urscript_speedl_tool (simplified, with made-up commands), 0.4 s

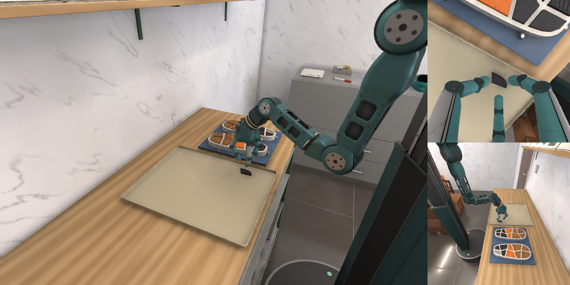R 127 560 811, 1 100 0, 90 -1 -44, 39, tips 0 -27 152, 25 14 153, -24 14 152. Base. Camera 622, 0 51 86, 100 -1 0

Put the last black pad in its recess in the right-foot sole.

speedl(in_tool([-0.023, -0.001, 0.015, 0.00, 0.00, 0.00]), a=5)
rq_move(187)
set_thumb([0.000, 0.000, 0.000])
set_index([0.000, 0.000, 0.000])
set_middle([0.000, 0.000, 0.000])
set_base([0.000, 0.000, 0.000])
